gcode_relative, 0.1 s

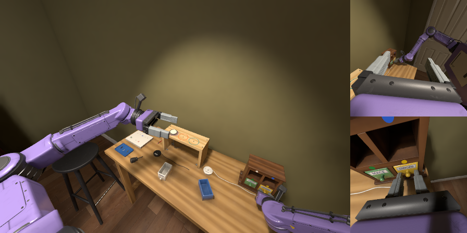R 643 -225 866, 80 -10 -59, -13 -99 0, 30. L 457 227 1267, 17 -98 -12, -98 -17 0, 94. Base. Camera 131 41 1521, 78 40 -49, 45 -89 0

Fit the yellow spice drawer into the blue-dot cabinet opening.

T1 G91 G1 X0.0 Y0.0 Z0.0 A0.0 B0.0 C0.0 S0.0
